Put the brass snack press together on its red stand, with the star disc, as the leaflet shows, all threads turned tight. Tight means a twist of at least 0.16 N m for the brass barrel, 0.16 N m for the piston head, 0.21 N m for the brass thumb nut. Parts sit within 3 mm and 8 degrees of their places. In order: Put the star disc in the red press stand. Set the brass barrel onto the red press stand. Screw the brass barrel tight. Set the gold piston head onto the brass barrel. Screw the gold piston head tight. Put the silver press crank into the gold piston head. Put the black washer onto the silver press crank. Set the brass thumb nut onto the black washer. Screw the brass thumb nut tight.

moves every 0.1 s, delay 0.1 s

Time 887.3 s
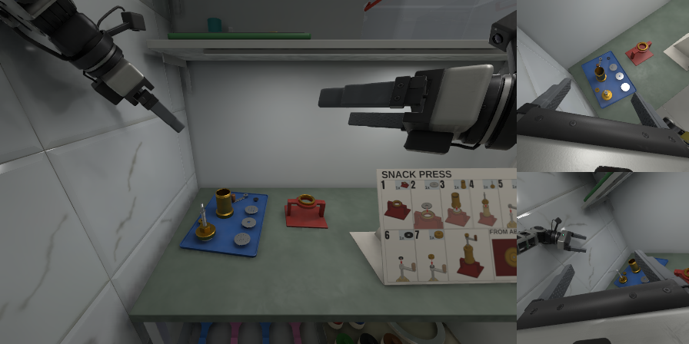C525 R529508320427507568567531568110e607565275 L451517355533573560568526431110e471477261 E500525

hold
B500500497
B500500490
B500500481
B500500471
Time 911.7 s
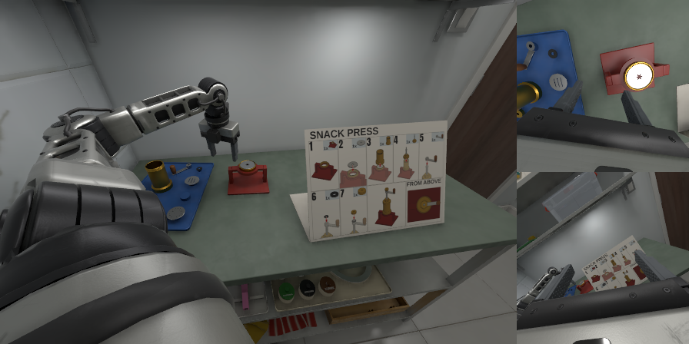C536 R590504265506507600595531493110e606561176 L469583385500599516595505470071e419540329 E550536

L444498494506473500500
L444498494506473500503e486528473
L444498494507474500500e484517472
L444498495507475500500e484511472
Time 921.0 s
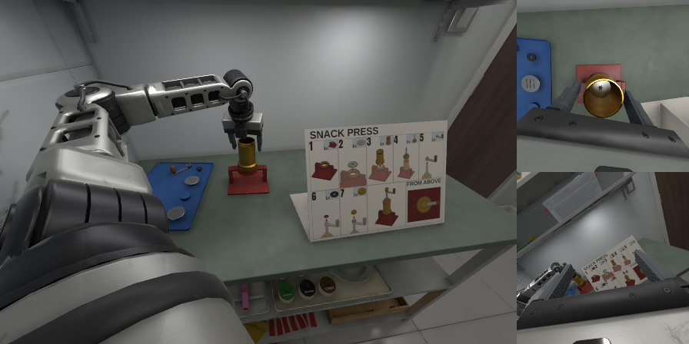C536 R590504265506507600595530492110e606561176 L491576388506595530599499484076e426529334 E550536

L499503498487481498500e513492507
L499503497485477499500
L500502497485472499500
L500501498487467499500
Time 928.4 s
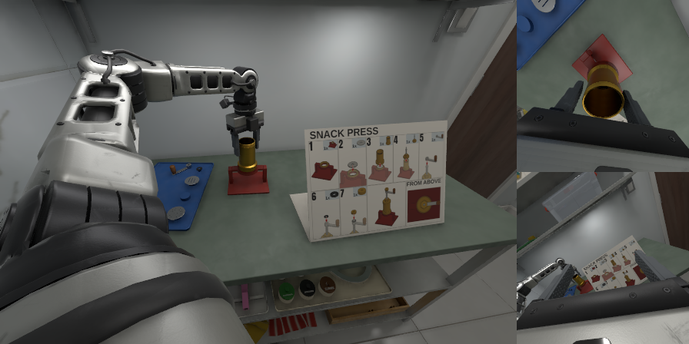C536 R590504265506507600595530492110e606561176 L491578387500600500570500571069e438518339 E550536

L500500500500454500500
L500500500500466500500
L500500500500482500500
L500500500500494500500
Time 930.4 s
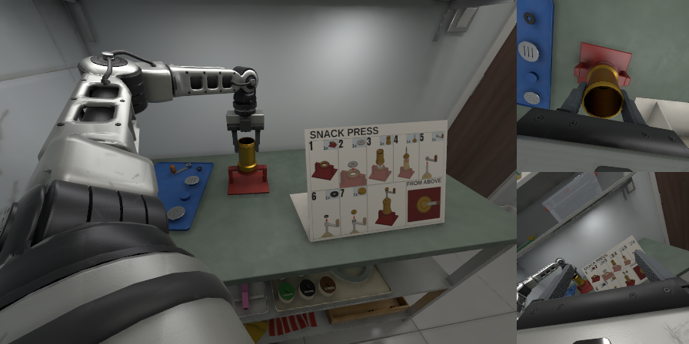C536 R590504265506507600595531492110e606561177 L491578387500600500600500494058e438518339 E550536

L500500500500557500500
L500500500500557500500
L500500500500556500500
L500500500500556500500e500504501
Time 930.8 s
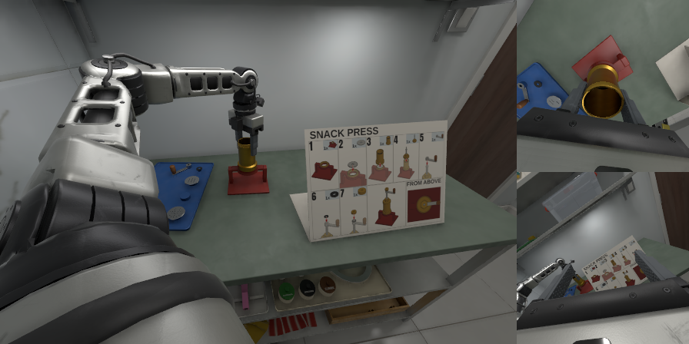C536 R590504265506507600595530493110e606561176 L491578387500600500562500422058e437519339 E550536

L500500500500557500500
L500500500500557500500
L500500500500556500500
L500500500500556500500
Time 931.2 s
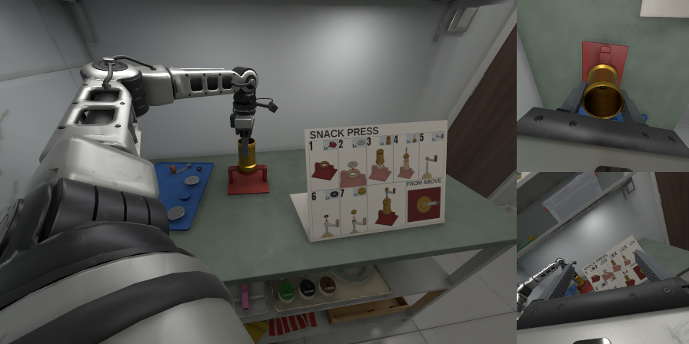C536 R590504265506507600595531492110e606561176 L491578387500600500484500401058e437520339 E550536

L500500500500556500500e499503500
L500500500500557500500
L500500500500557500500
L500500500500555500500
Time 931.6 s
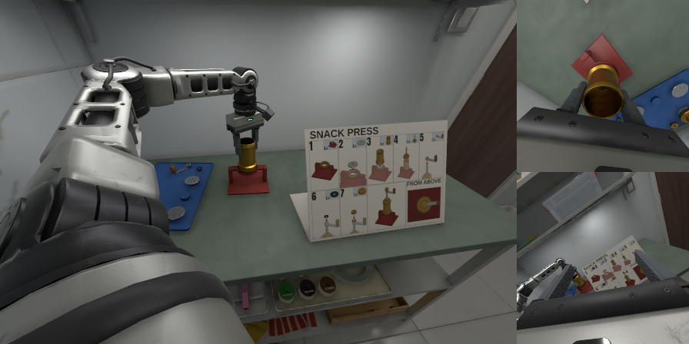C536 R590504265506507600595531492110e606561176 L491579387500600500416500446058e437520339 E550536

L500500500500547500500
L500500500500538500511
L500500500500522500500e499503500
hold
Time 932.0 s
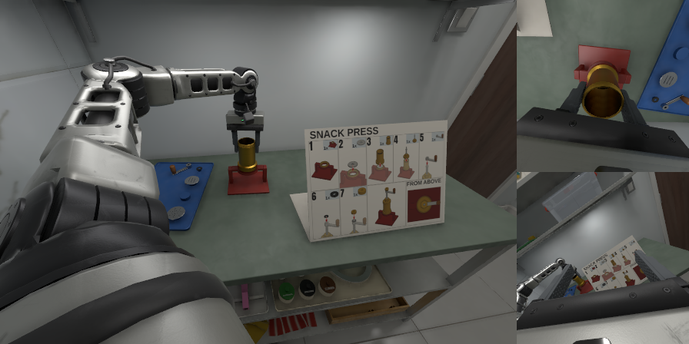C536 R590504265506507600595531492110e606561176 L491579387500600500401500513069e437520339 E550536

hold
hold
hold
L500500500500477500500
L500500500500454500500
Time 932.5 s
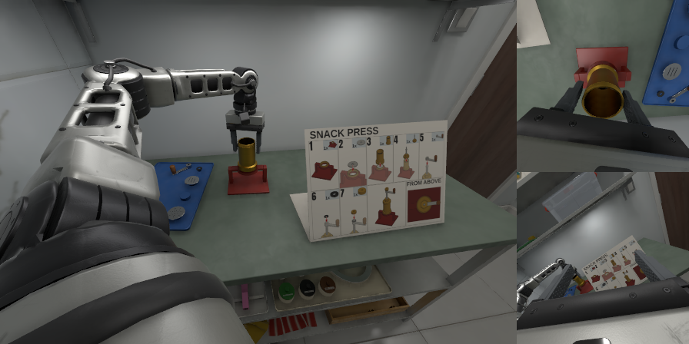C536 R590504265506507600595531492110e606561177 L491579387500600500402500519069e437521339 E550536

L500499500500444500500
L500500500500444500500e500500500
L500500500500444500500
L500500500500443500500
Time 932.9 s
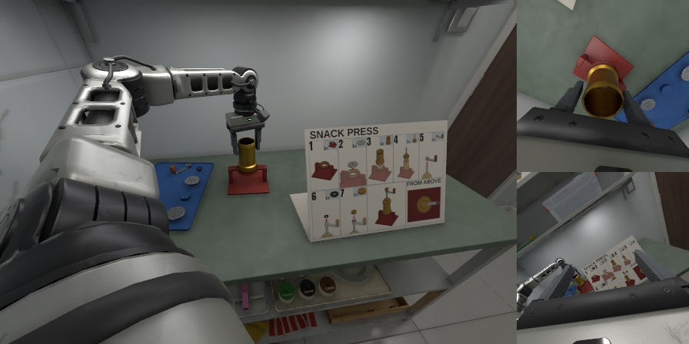C536 R590504265506507600595530493110e606561177 L491578387500600500415500448069e437520339 E550536

L501499500500443500500e500500500
L500500499500444500500
L499501500500444500500
L500500500500443500500
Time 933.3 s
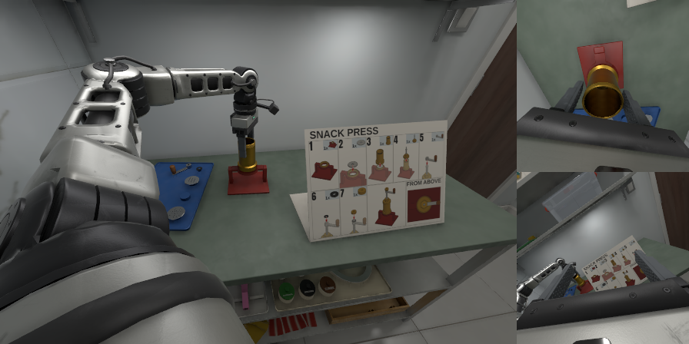C536 R590504265506507600595531493110e606561176 L491579387500600500482500402069e437520339 E550536

L501500500500443500500
L500500500500444500500e500500500
L500500500500444500500
L500500500500443500500
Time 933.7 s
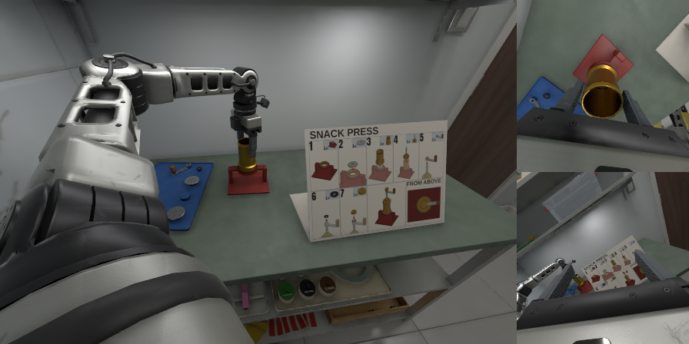C536 R590504265506507600595530493110e606561177 L491578387500600500561500420069e438519339 E550536

L500499500500443500500e500499500
L500500500500444500500
L500501500500444501500
L500500500500444501500e501499500
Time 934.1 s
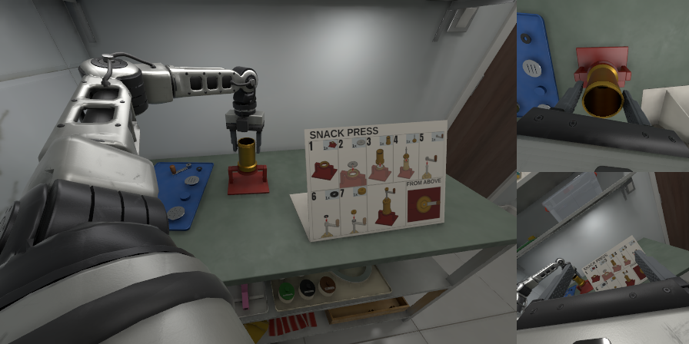C536 R590504265506507600595531492110e606561177 L491579387500600500600500492069e437519339 E550536

L500500500500443500500
L500500500500443500500
L500500500500444500500
L500500500500445500500e500499500
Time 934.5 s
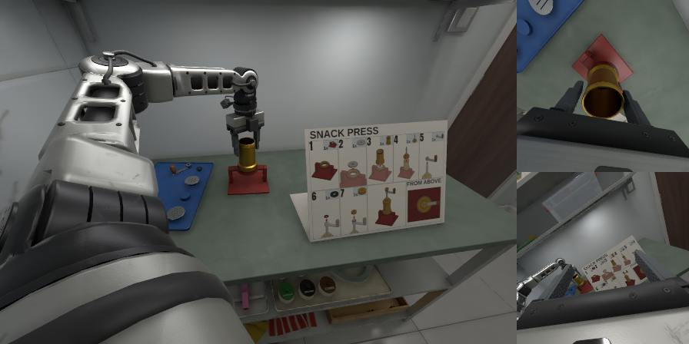C536 R590504265506507600595530492110e606561176 L491579387500600500573500569069e438517339 E550536

L500500500500452500500
L500500500500462500500
L500500500500479500500
L500500500500493500500
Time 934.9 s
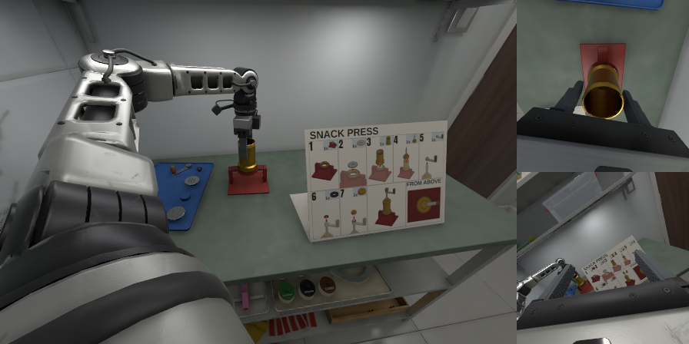C536 R590504265506507600595531493110e606561176 L491579387500600500511500599069e438517338 E550536

hold
L500500500500500500483
hold
hold
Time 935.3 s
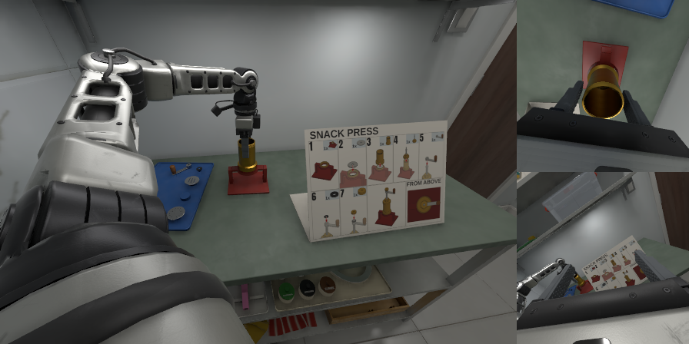C536 R590504265506507600595531492110e606561176 L491579387500600500505500600064e438517338 E550536

hold
L500500500500504500500
L500500500500523500493
L500500500500544500504
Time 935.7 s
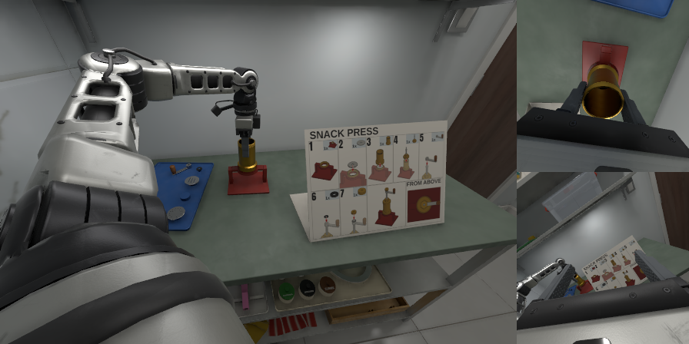C536 R590504265506507600595531492110e606561176 L491579387500600500507500600058e438517338 E550536

L500500500500554500500e498505500
L500500500500556500500
L500500500500557500500
L500500500500557500500
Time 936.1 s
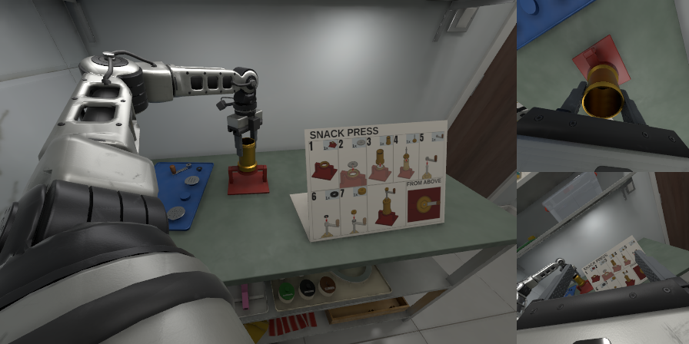C536 R590504265506507600595530492110e606561176 L491579387500600500571500570058e438518339 E550536

L500500500500556500500
L500500500500556500500e498505500
L500500500500557500500
L500500500500557500500
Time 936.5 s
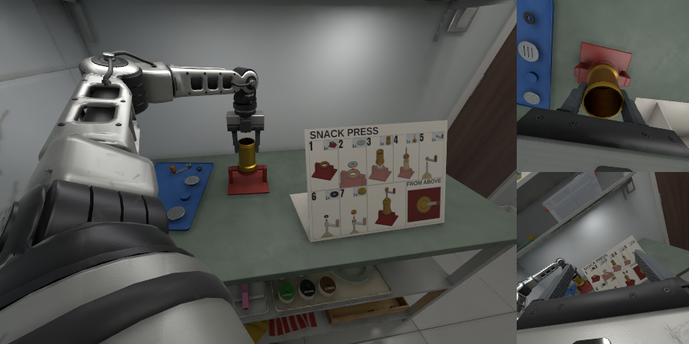C536 R590504265506507600595531492110e606561176 L491579387500600500600500494058e438519339 E550536

L500500500500556500500
L500499500500556500500
L500499500500556500500
L500499500500556500500e500504501
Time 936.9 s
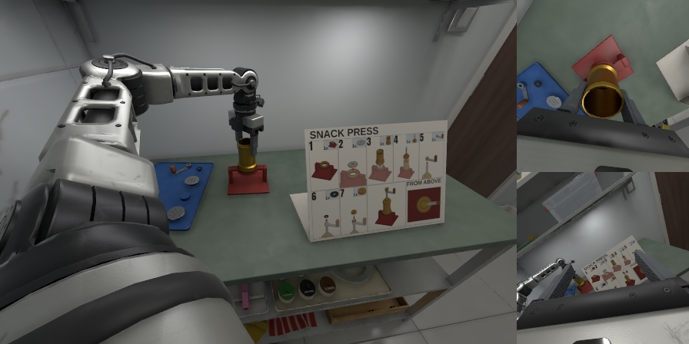C536 R590504265506507600595531492110e606561176 L491579387500600500562500422058e437519339 E550536

L500499500500557500500
L500499500500557500500
L500499500500556500500
L500499500500556500500
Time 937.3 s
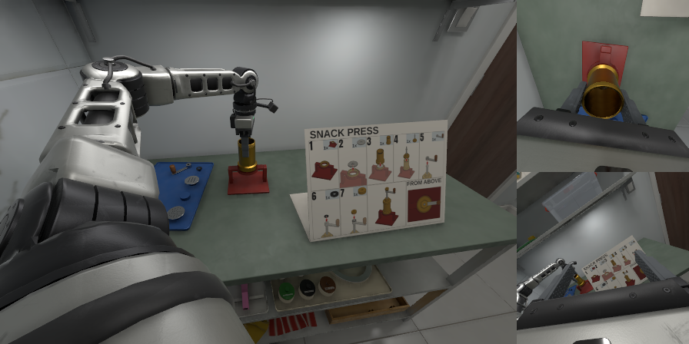C536 R590504265506507600595531492110e606561176 L491579387500600500484500401058e437520339 E550536

L500499500500557500500
L500499500500557500500e500503501
L500499500500556500500
L500499500500555500500
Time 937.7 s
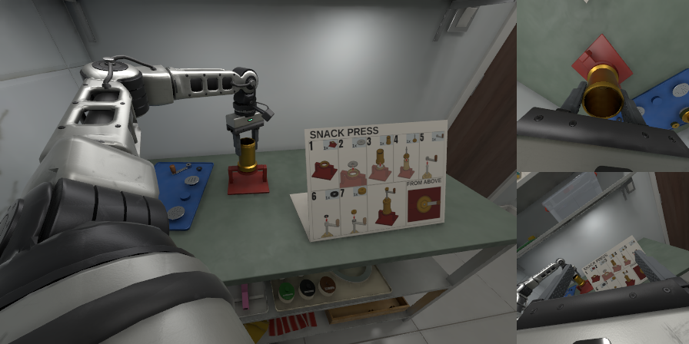C536 R590504265506507600595531493110e606561176 L491579387500600500416500446058e437520339 E550536

L500499500500548500500
L500499500500537500511
L500499500500521500500
L500499500500508500500
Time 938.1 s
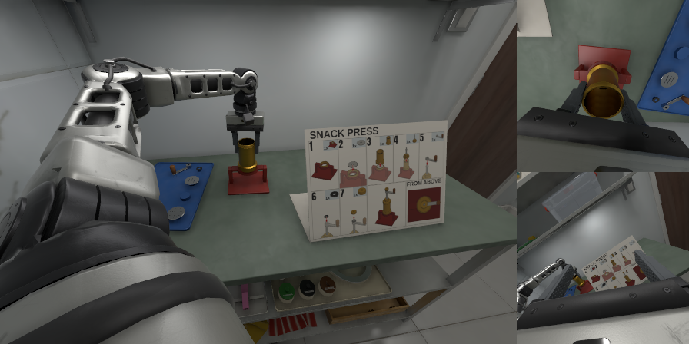C536 R590504265506507600595531493110e606561176 L491579387500600500401500513058e437520339 E550536

hold
hold
L500500499
hold
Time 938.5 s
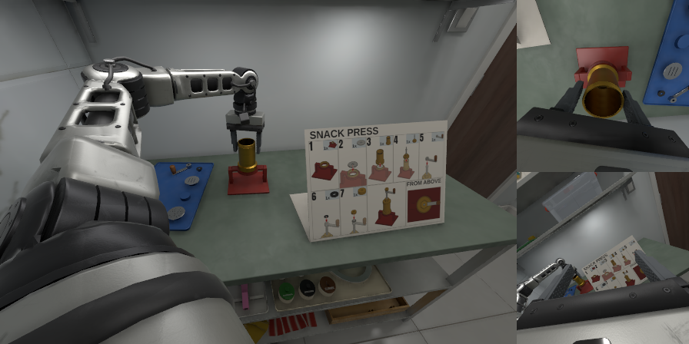C536 R590504265506507600595531492110e606561176 L491579387500600500402500520069e437520339 E550536

hold
hold
L500500500500477500500e499503500
L500500500500453500500
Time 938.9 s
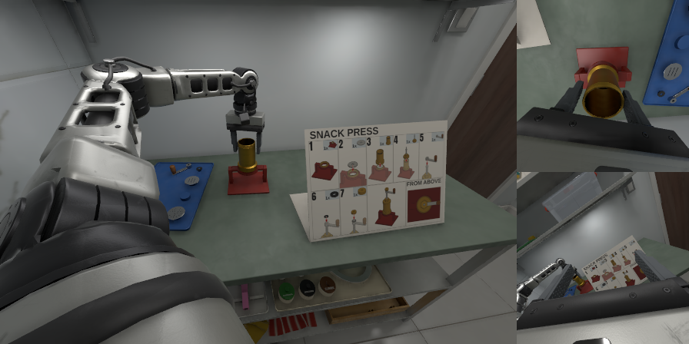C536 R590504265506507600595531492110e606561176 L491579387500600500401500516069e437520339 E550536

L500500500500444500500
L500500500500444500500
L500500500500444500500
L500500500500443500500e500500500
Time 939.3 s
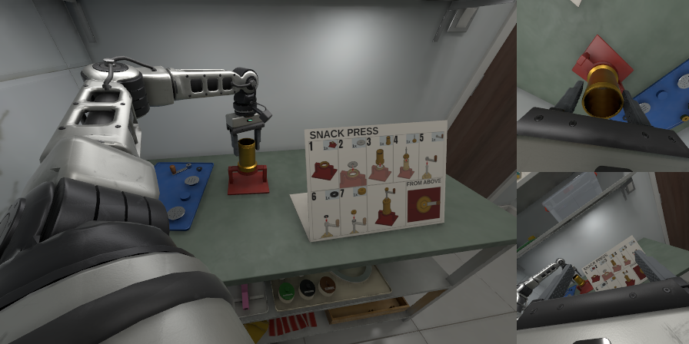C536 R590504265506507600595531492110e606561176 L491579387500600500421500439069e437520339 E550536

L500500500500443500500
L500500500500443500500
L500499500500444500500e500500500
L500500500500444500500
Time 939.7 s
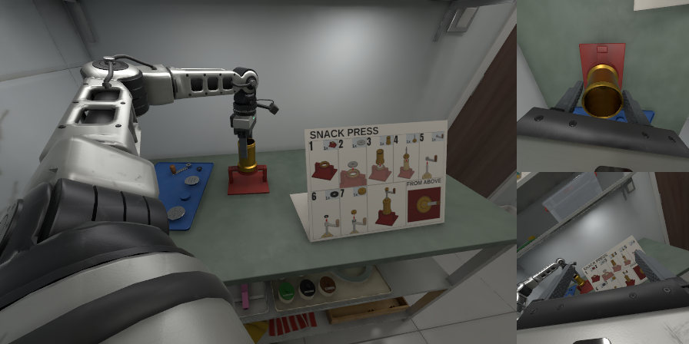C536 R590504265506507600595531492110e606561176 L491579387500600500492500400069e438519339 E550536

L500501500500444500500
L501500500501444500500
L500500500500443500500e500500500
L500500500500443500500
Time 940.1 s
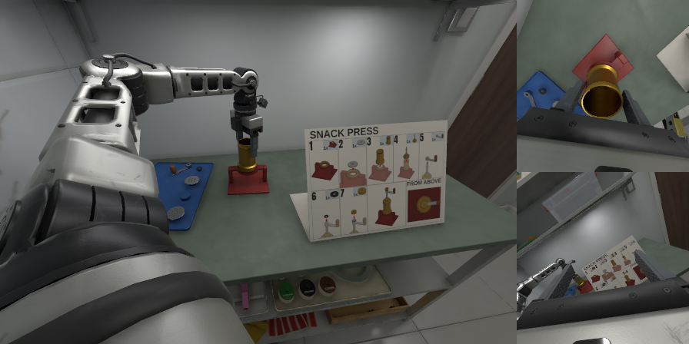C536 R590504265506507600595531492110e606561177 L491579387500600500568500427069e438519339 E550536

L499500500500443500500
L500499500500444500500
L500500500500444500500e500500500
L500500500500444500500
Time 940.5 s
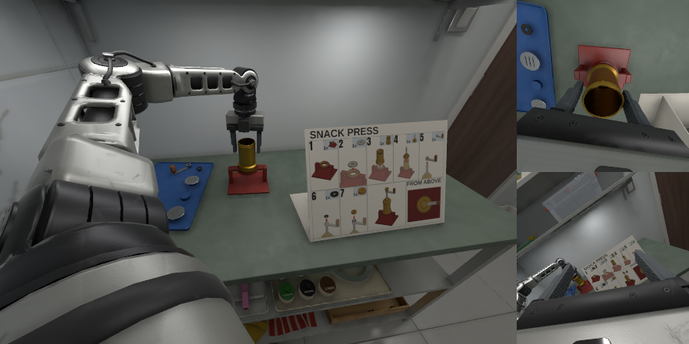C536 R590504265506507600595531492110e606561177 L491579387500600500600500502069e438518339 E550536

L500501500500443500500
L500500500500443500500
L500500500500444500500e500499500
L500500500500445500500
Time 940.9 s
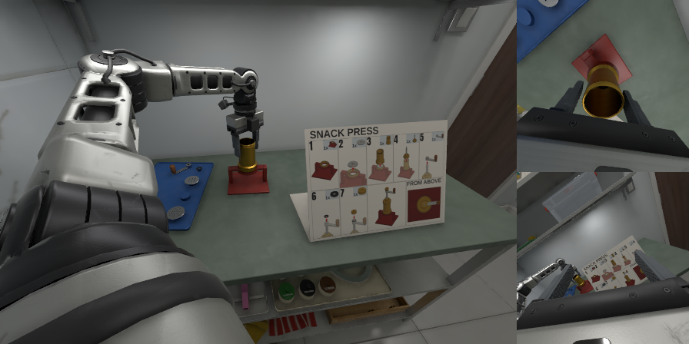C536 R590504265506507600595531492110e606561177 L491579387500600500565500576069e438517338 E550536

L500500500500452500500
L500499500500462500500
L500500500500479500500
L500500500500493500500
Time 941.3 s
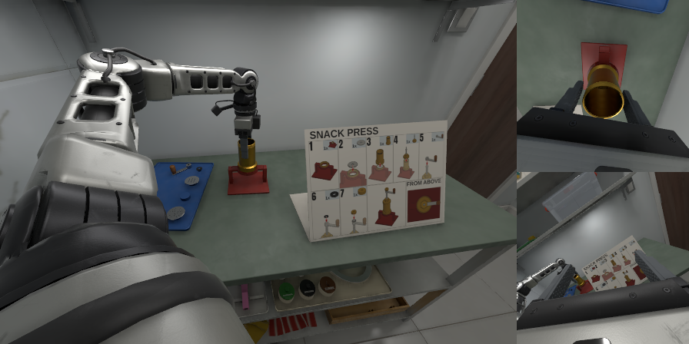C536 R590504265506507600595531493110e606561176 L491579387500600500507500600069e438517338 E550536

hold
L500500500500500500483
hold
hold
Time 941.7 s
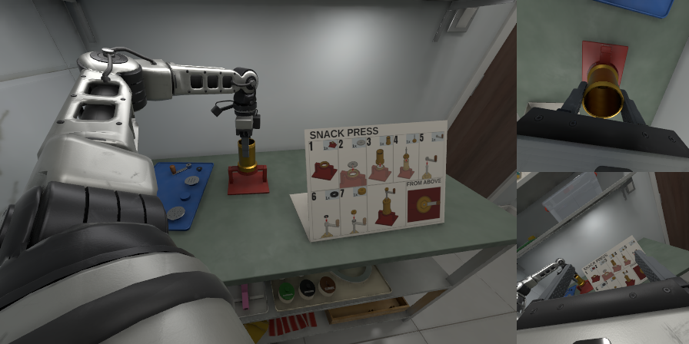C536 R590504265506507600595531492110e606561176 L491579387500600500505500600057e438516338 E550536

hold
L500500500500504500493
L500500500500523500504e500503501
L500500500500544500500
L500500500500555500500
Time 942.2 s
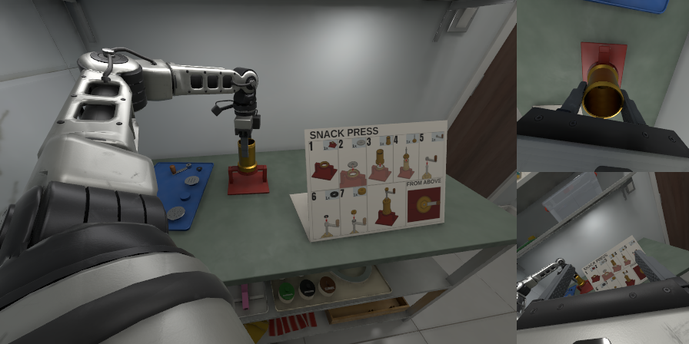C536 R590504265506507600595531492110e606561176 L491579387500600500519500598057e438517338 E550536

L500500500500556500500
L500500500500556500500e499503500
L500500500500556500500
L500500500500557500500
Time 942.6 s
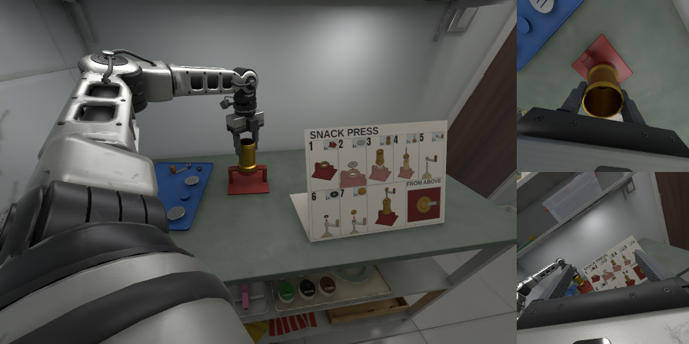C536 R590504265506507600595530492110e606561176 L491579387500600500584500554057e438518339 E550536

L500500500500557500500e500503501
L500500500500556500500
L500500500500556500500
L500500500500557500500
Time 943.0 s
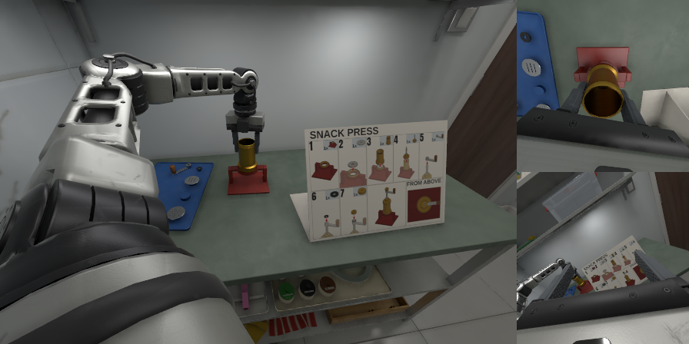C536 R590504265506507600595531492110e606561176 L491579387500600500596500473057e438519339 E550536

L500500500500557500500e499503500
L500500500500556500500
L500500500500556500500
L500500500500556500500
